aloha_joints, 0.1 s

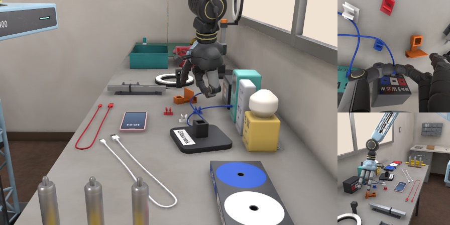R joints 17 53 34 109 -27 23 -91, 672 178 53, 0 28 -96, -51 83 24, 0, tips 0 -11 158, 30 100 174, 0 10 161, -30 101 174. Torso joints 576. Camera 722 -830 351, -15 93 -34, 99 16 1
[0.296, 0.932, 0.592, 1.906, -0.471, 0.408, -1.593, 0.00, 0.000, -0.011, 0.158, 0.030, 0.100, 0.174, 0.000, 0.010, 0.161, -0.030, 0.101, 0.174, 0.576]

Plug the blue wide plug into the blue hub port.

[0.159, 0.870, 0.448, 1.951, -0.461, 0.274, -1.370, 0.00, 0.000, -0.008, 0.156, 0.030, 0.101, 0.174, 0.000, 0.004, 0.157, -0.030, 0.101, 0.173, 0.576]
